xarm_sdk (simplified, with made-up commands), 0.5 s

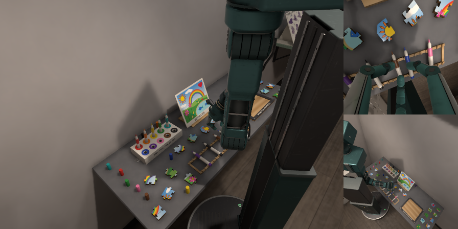R 95 -275 83, -12 -12 -99, -99 -4 13, 31, tips 0 -24 152, 20 12 153, -21 12 152. Base. Camera 204 564 873, 12 -76 -64, -99 -11 -7
arm.set_servo_cartesian([95.0, -274.9, 83.1, 172.8, -6.3, -86.7])
arm.set_gripper_position(179)
arm.move_thumb(0.0, -23.9, 152.2)
arm.move_index(20.5, 11.8, 152.5)
arm.move_middle(-20.8, 12.0, 152.4)
base.move(0.0, 0.0, 0.0)

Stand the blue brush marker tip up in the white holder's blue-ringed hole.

arm.set_servo_cartesian([45.7, -269.0, 59.7, 158.9, 11.4, -102.3])
arm.move_thumb(0.0, -24.1, 152.3)
arm.move_index(20.9, 11.6, 152.6)
arm.move_middle(-20.9, 11.6, 152.4)
base.move(0.3, 0.0, 0.0)
